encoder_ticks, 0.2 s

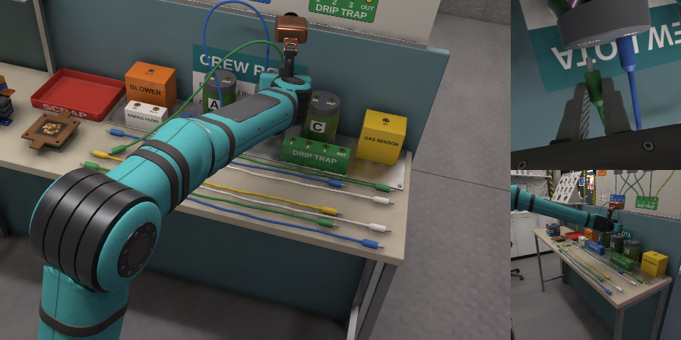R joints 3 15 92 86 28 -95, 991 62 183, 85 43 -31, -45 89 0, 14. Camera -41 -331 860, 69 29 -67, 45 -89 7
2077,2224,3100,3027,2364,966,14

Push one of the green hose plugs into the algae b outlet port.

2077,2225,3106,3045,2363,946,0
